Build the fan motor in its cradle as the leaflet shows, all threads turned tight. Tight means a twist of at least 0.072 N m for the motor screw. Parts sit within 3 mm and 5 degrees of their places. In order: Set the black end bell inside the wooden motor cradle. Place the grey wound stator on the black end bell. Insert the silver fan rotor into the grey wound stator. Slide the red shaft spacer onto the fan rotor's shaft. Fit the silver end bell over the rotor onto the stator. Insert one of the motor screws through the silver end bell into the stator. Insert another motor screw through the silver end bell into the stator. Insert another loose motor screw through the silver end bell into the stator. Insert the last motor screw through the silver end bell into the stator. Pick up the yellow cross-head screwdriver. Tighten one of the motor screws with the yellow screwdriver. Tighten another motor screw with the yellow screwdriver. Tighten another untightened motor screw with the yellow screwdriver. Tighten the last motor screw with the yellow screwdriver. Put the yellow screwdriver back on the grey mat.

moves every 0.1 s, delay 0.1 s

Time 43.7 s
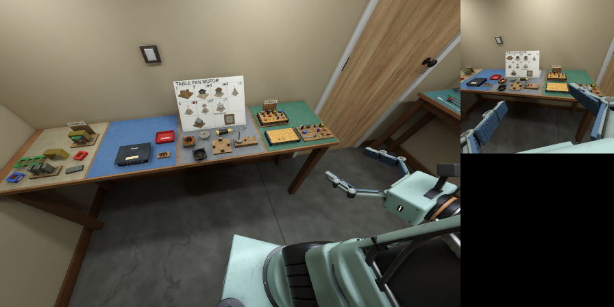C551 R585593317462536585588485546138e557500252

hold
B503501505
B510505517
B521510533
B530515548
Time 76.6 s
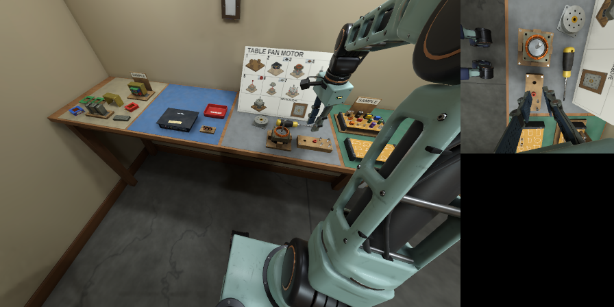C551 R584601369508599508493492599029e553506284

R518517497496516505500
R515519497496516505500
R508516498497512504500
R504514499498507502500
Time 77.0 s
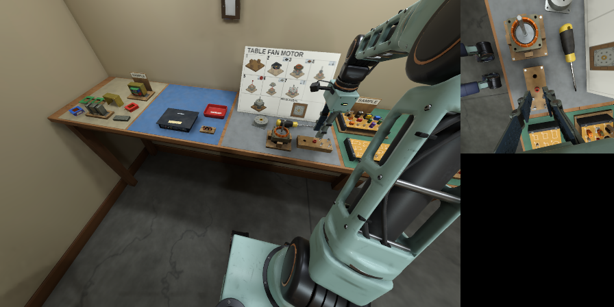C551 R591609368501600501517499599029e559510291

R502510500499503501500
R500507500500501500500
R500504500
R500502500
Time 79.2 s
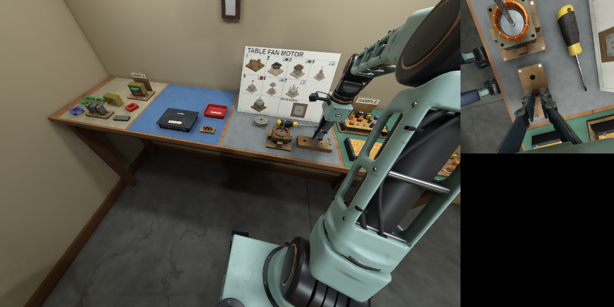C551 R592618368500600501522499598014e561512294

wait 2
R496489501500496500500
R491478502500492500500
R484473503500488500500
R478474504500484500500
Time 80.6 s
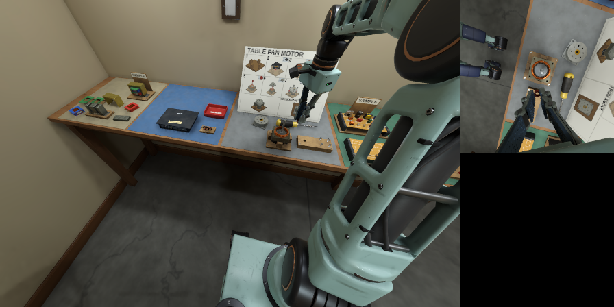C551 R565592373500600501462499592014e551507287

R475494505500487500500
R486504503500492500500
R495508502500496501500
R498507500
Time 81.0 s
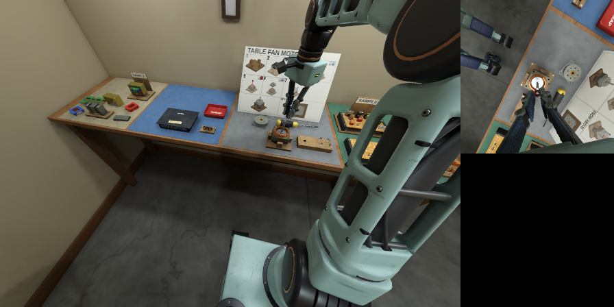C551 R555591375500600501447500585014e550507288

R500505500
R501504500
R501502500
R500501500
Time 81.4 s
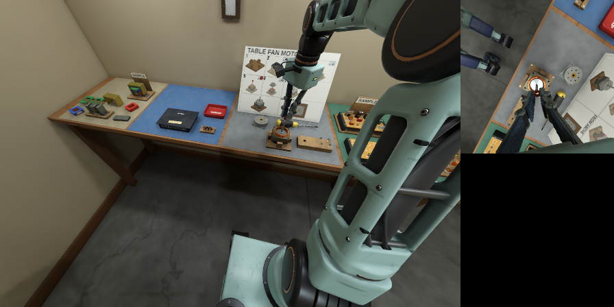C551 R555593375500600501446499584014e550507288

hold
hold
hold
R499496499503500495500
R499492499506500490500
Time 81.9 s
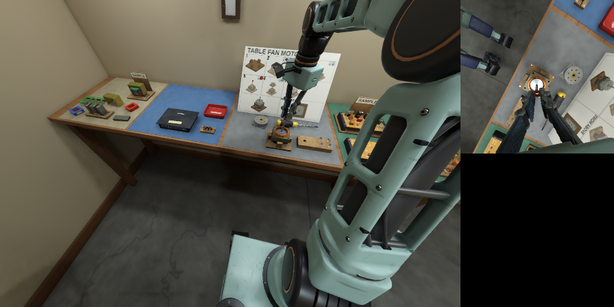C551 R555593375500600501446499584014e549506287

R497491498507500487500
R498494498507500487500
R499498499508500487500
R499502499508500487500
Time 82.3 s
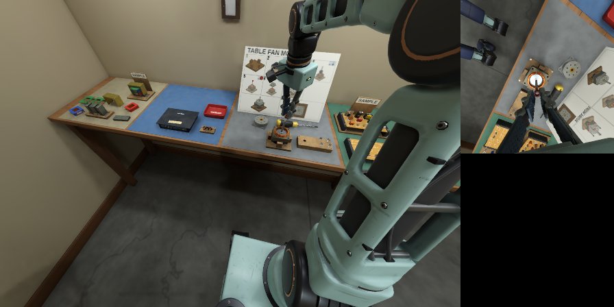C551 R554590374519597512446500584014e544503279

R499504499505500491500
R499505499503500495500
R500506500501500498500
R499506500
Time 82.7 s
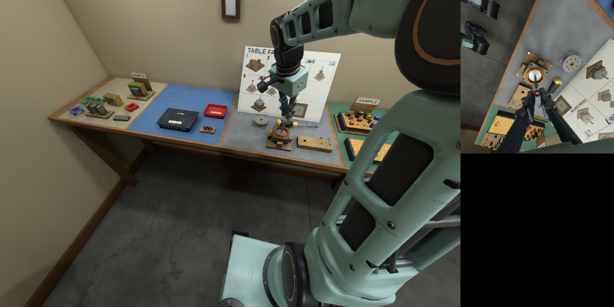C551 R554592374530593519446500584014e541502276

R500505500
hold
R500502500
R500502500
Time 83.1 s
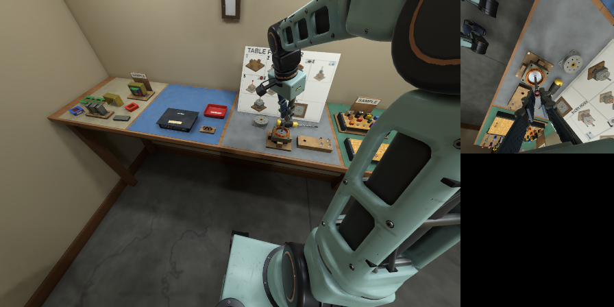C551 R554593374530593519446500584014e542502277

hold
hold
hold
R500501500
R500502500
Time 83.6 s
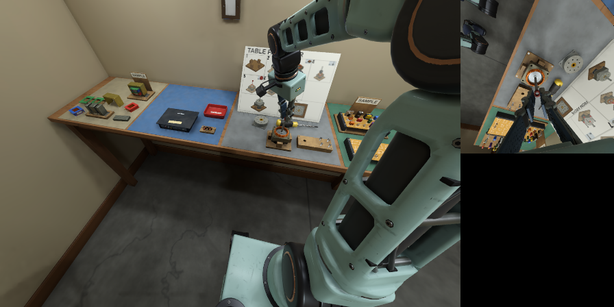C551 R554594374530593519446500584014e542502277

R500503500
R500503500
R500505500
R500507500
R500507500499500501500
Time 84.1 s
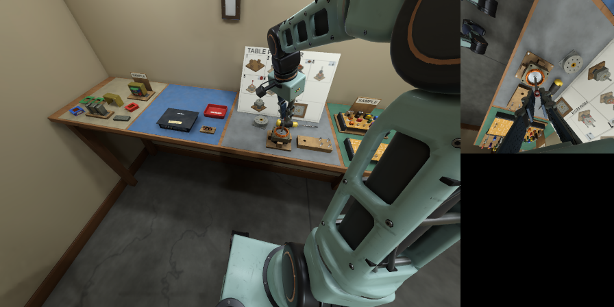C551 R554594374531593520446500584014e542502278

hold
hold
hold
R500501499
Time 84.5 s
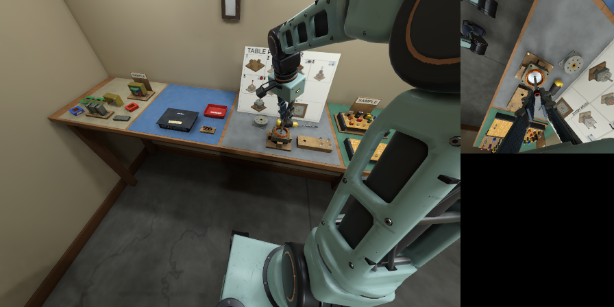C551 R554595374530593519446500584014e542503278

R500498499
hold
R500498500
hold
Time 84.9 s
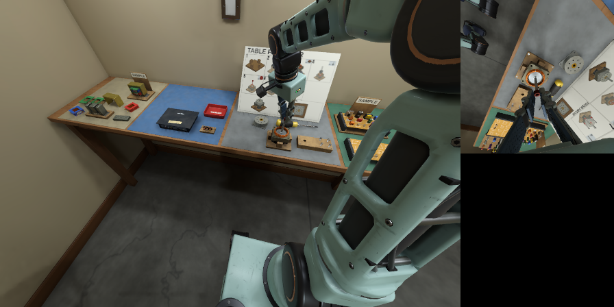C551 R554594374530594519446500584014e542502277

hold
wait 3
R499501500501500499500
R499503500
R499504499
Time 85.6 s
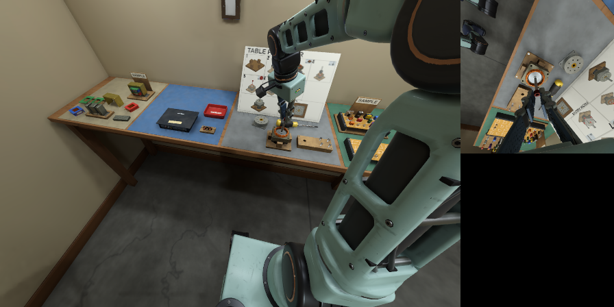C551 R554595374531593520446500584014e542502277

R500505500
R500503500
hold
hold
R500512500
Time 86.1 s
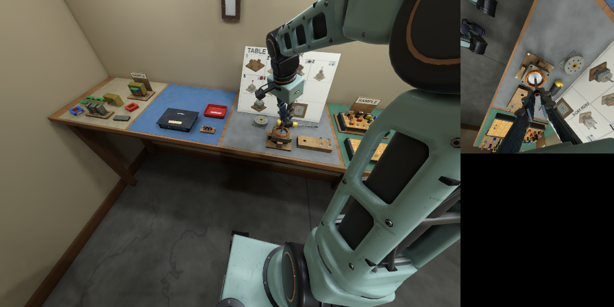C551 R554596374531593520446500584014e541502277

R500523500
R500532499
R500526500
R499519500
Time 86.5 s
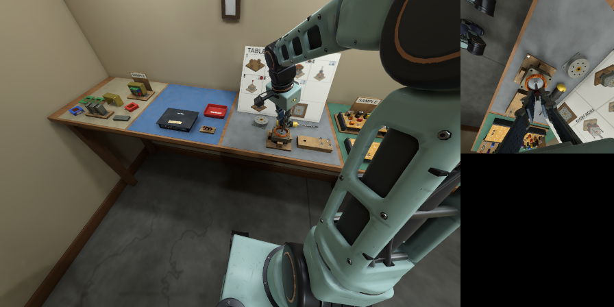C551 R554605373531593519446500584014e542504281

R500512500
R500506500
R500503500
hold
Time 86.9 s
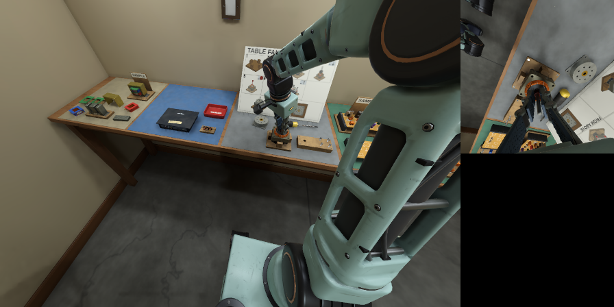C551 R554610373530593520446500584014e542504283

R500501500
hold
hold
R500500500500500500510
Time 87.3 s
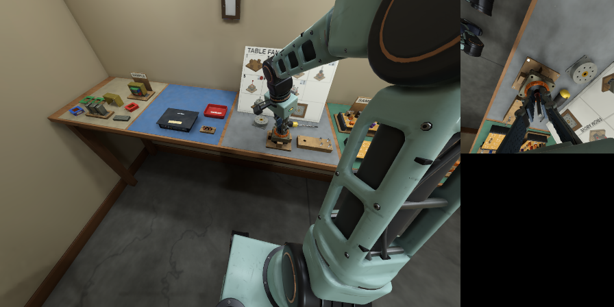C551 R554610373530593520446500584014e542504283

hold
hold
hold
hold
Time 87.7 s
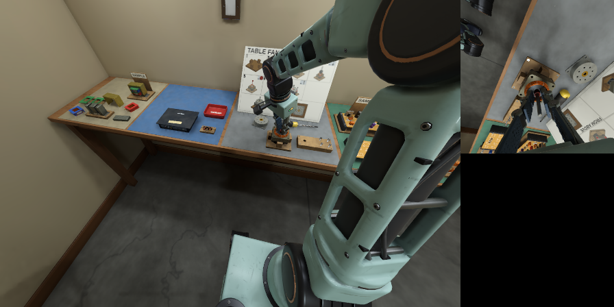C551 R554610374530593520446500584023e542504283

hold
R500489499
R499479499
R499474500
R500475501500500500540
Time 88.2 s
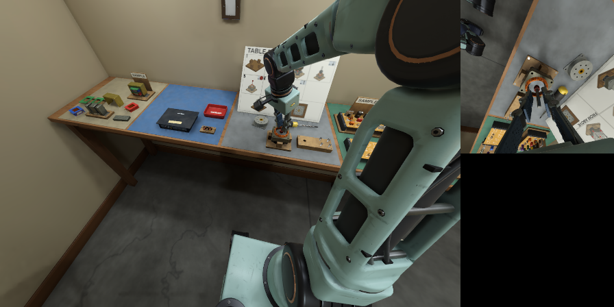C551 R553603373530593520446500584024e541503280

R500474501500500500540
R498476501500499500540
R489479508501493500540
R479485516501486500540
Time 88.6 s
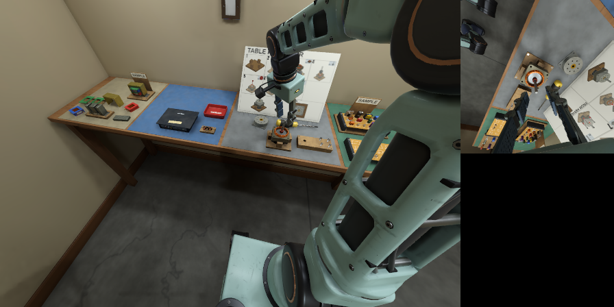C551 R551593375529593522442499582058e541502276

R473496521501483499532
R473508524502482499500
R476517526502482499500
R482521526503483499500
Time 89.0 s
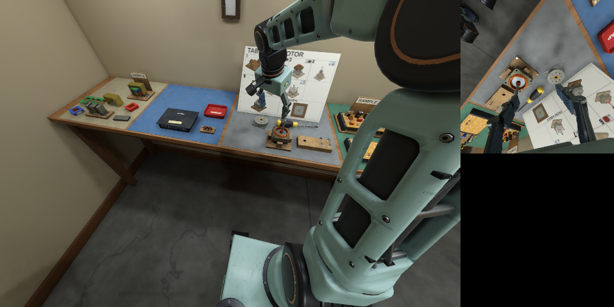C551 R540594385524592530423499564090e540504281

R486526525503483498500
R492529522503483498500
R496532521504483498500e508508517
R500531519504484498500
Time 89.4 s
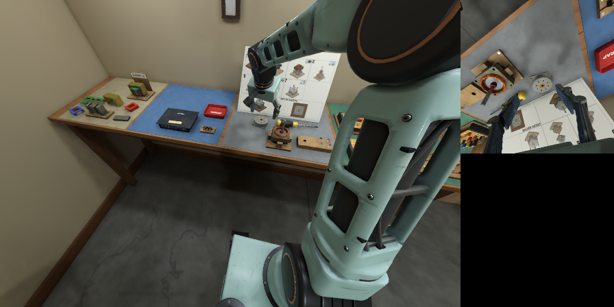C551 R536607395518590540409499542090e542507290

R501525515503488498500
R502518510502492499500
R502511506
R502507503501499500500
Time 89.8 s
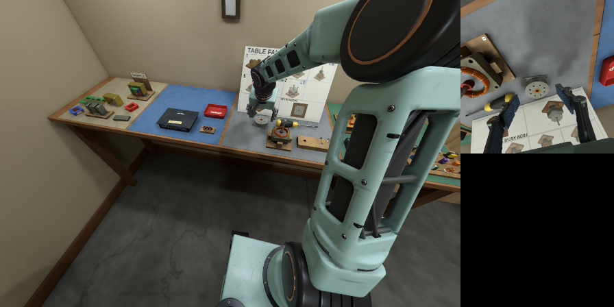C551 R536615400514589544405500530090e544510294

R501504502
R501503501
R501502501
hold
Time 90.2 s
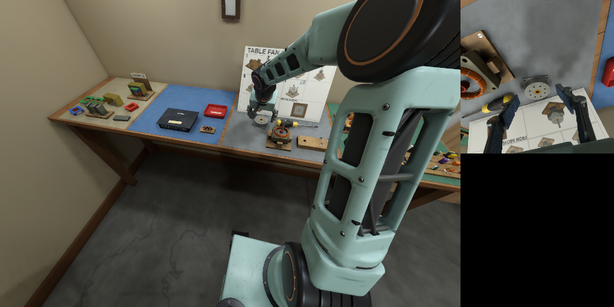C551 R537617400514588545405500530090e544510295

hold
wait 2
R501500500500494500500
R502501500500488500500
R503504501500488500500
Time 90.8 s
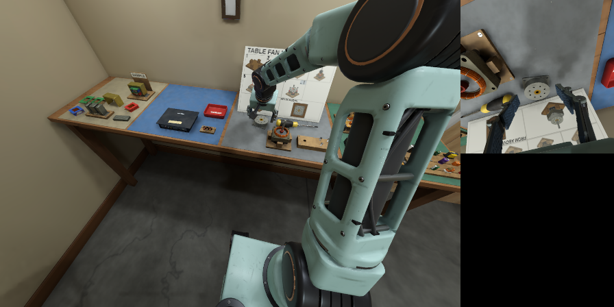C551 R537617400512588546403500524090e546510295

R502507503500491500500
R501511506499495500500
R501513507
R500510505
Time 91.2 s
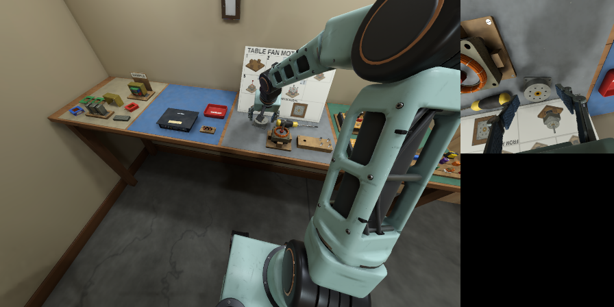C551 R538620402506589546401500513090e549512298

R500505502
R501502501
hold
hold
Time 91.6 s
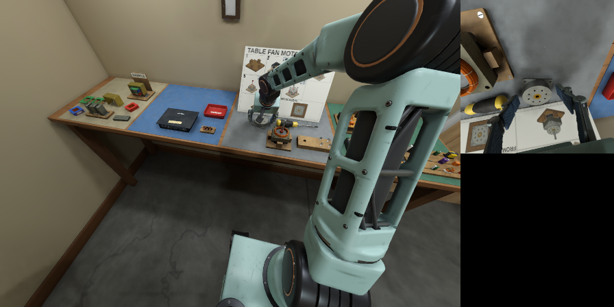C551 R538623403506589546401500513090e549513299

R500500500500500500460
R500500500500500500460
R500500500500500500460
R500500500500500500460
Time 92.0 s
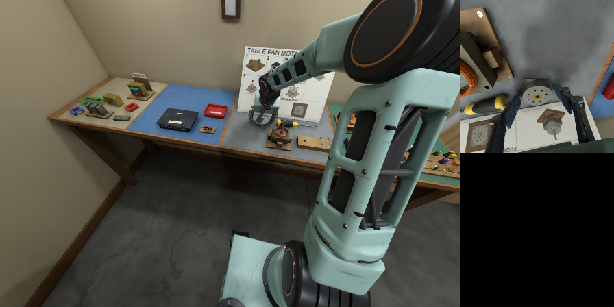C551 R538623403506589546401500513073e549513299

R500500500500500500460
R500500500500500500490
R500500500500500500490
R500500500500500500490
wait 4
R500492500
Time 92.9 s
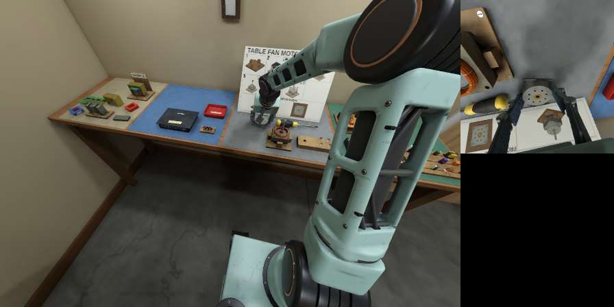C551 R538623403506589546401501513067e549513299

R500484500
R500480500
R500477499500499501500
R503466494500496501500
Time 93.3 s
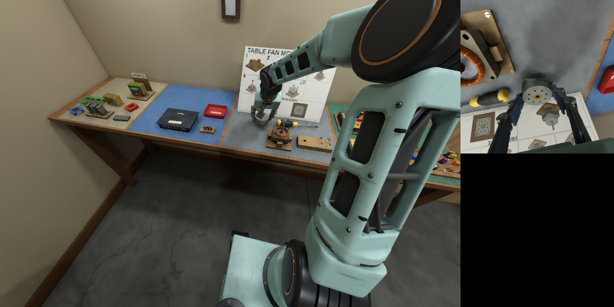C551 R538615403506589546401500512067e550511295

R506455488500493500500
R511453479500492500500
R516459471500492501500
R521467463500491501500
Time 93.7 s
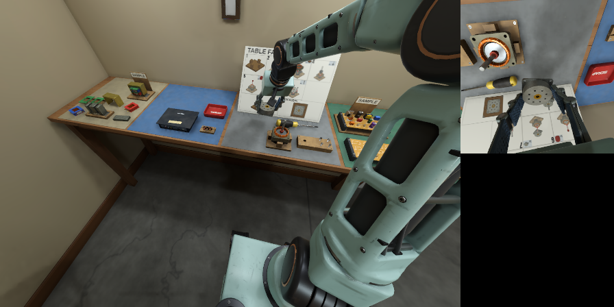C551 R543596395501588547400500502067e552504280

R523475458500491500500
R523486457500492500500
R521495461499494500500
R516505472499495500500
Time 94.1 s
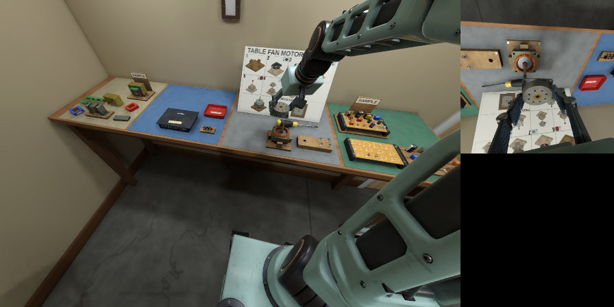C551 R552589377495588547401500490067e545499262

R511512482500496500500
R506512492
R502508498
R500505499499500500500
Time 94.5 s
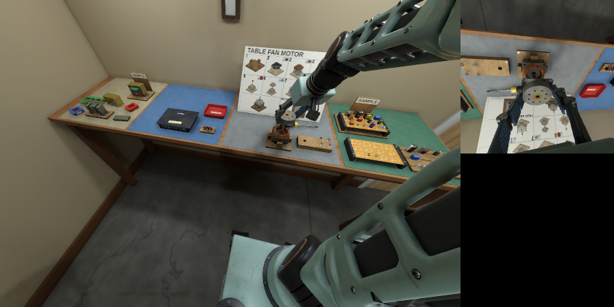C551 R555593373493588547401500486067e544499260

R500503500
R500501500
R500501500
hold
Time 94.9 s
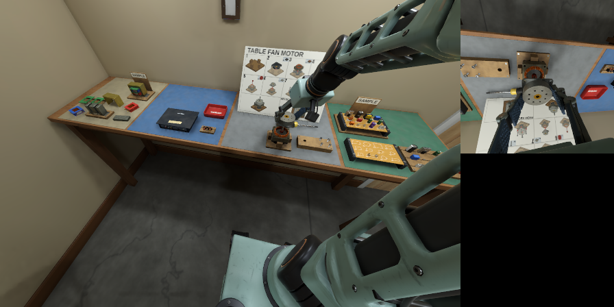C551 R555594372493589546401500486067e544499261

R500500500
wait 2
R501503500500501499500
R501506499500501498500
R500506499
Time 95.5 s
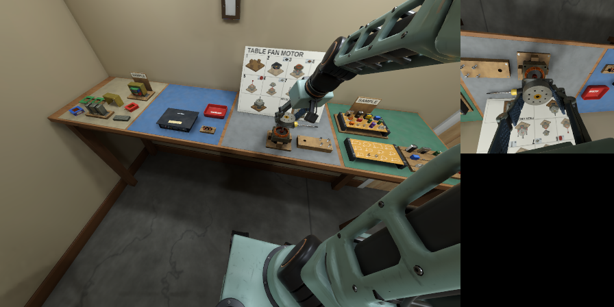C551 R556596372495589546401501487067e544499261

R500504499
R500504500
R500505500
hold
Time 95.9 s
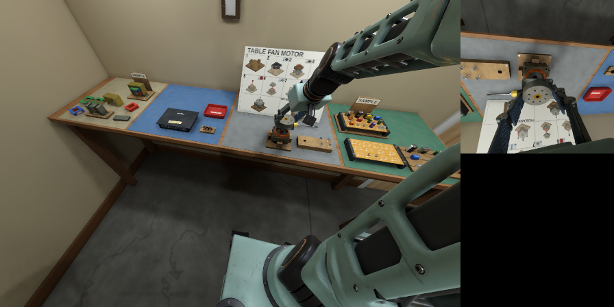C551 R556598372495589546401501487067e545499261

hold
hold
R500509500
R500519500
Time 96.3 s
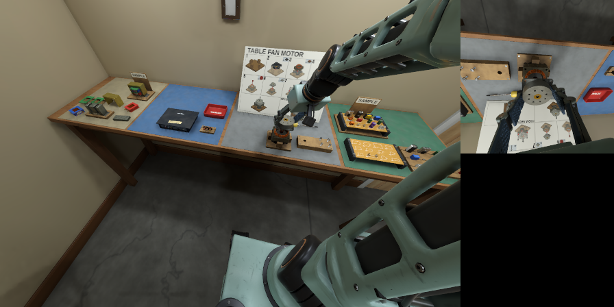C551 R556599372495589546401501487067e546499262

R500524500
R499521500
R500515500
R501509500
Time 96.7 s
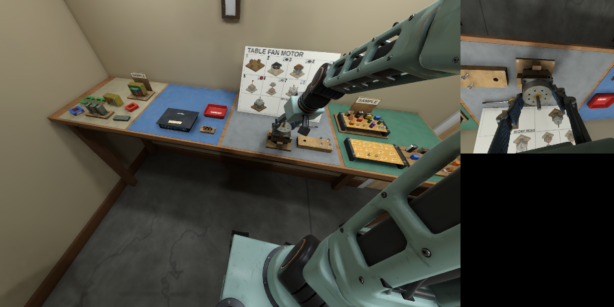C551 R555608372495589546401501487067e550500266

R500505499
R500504500
R500503500
hold
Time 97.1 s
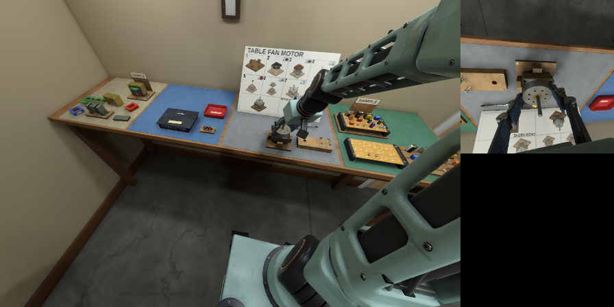C551 R555610372495588546401501487067e550500267

hold
R500502500500500500521
R500501500
hold
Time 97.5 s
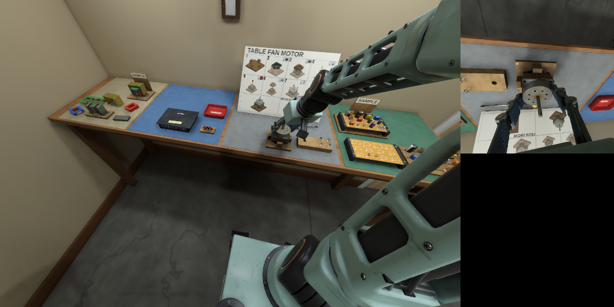C551 R555610372495588547401501487080e550500267

hold
hold
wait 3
R501487500499501500460
R502472499497502500460
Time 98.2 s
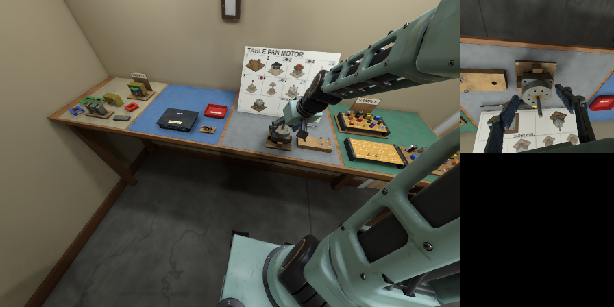C551 R555610372495589546401501487088e549500266

R506458498493504501460
R512454497489506502460
R527462495488508502460
R541478492488509502463
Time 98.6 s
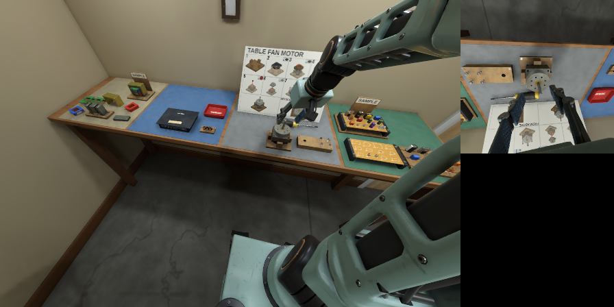C551 R559592371497593536400499494049e548500265

R549497490487509502500
R549514490487508501500e533510522
R547526491487508500500
R545530491488509500500
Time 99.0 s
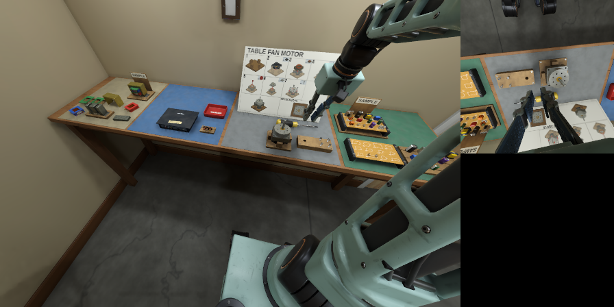C551 R580593367498598518400497508019e561504274

R537532492489508499500
R531531493490507499500
R521527496493505499500
R512522498495504499500
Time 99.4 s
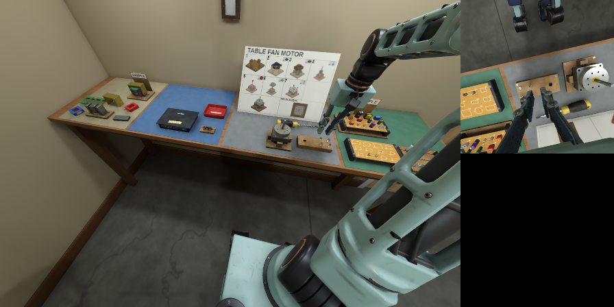C551 R595606364499600502402499519019e571510284

R505514498
R501508500
R500504500
R500503500
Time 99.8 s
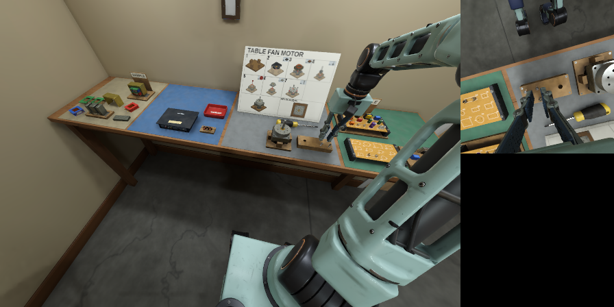C551 R597612364500600499402500522019e572512286

R500502500
hold
R499501500
hold
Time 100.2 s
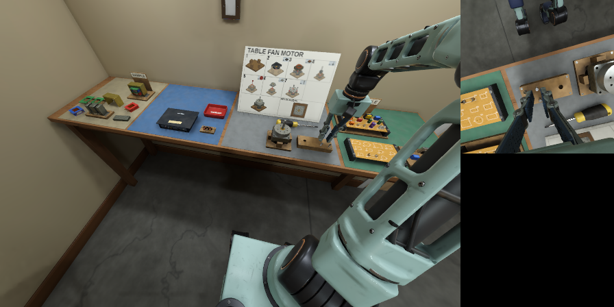C551 R597612364500600499402500522019e572512286

hold
hold
R500506500500500499500
R500512501
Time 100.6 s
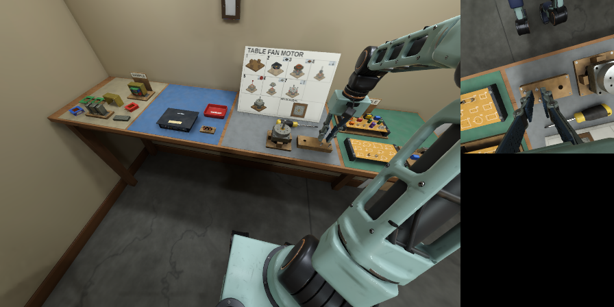C551 R597613364501600500402501522019e572512286

R499511501
R500506500501500500500
hold
hold
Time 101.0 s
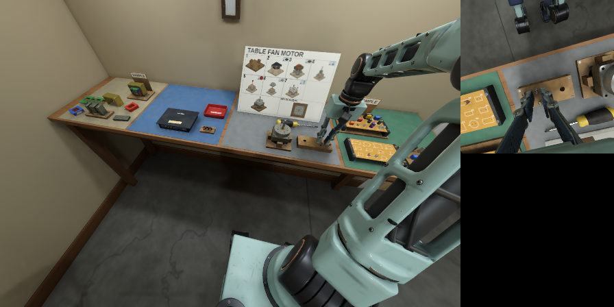C551 R597617364501600500402501522019e572512287

hold
R500500500500500500481
hold
hold
hold
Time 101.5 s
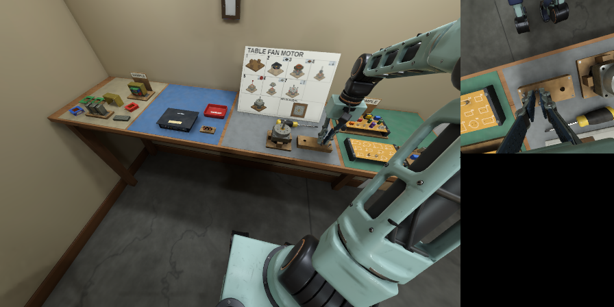C551 R597617364501600500402501522008e572512287

hold
hold
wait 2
R500491500
R499481501500501500500
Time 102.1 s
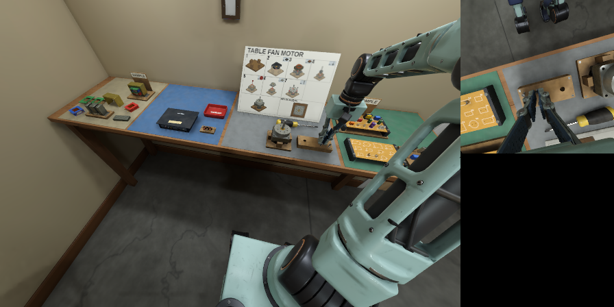C551 R597615364501600500402501522008e572512286

R492476504500507500500
R484477509500513500500
R477481512500517500500
R474485514500519500500
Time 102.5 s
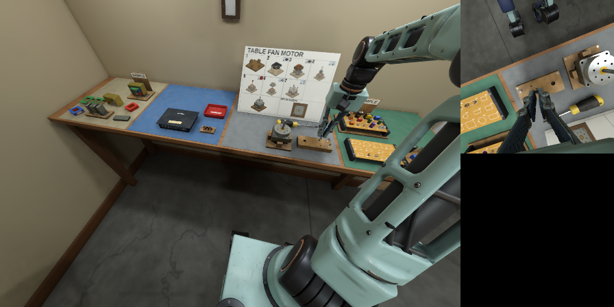C551 R591606367501600500407501538008e568510286

R472487516500519500500
R472489516500519500500
R471491516500519501500
R471492516500519501500
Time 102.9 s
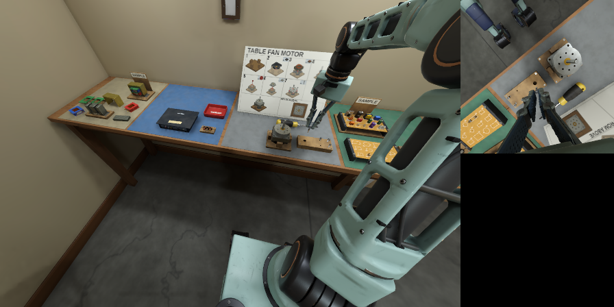C551 R578601374501600500422501563008e563511290

R471494516500519500500
R471497515500519500500
R478504512500515500500e496504509
R486509508500511500500
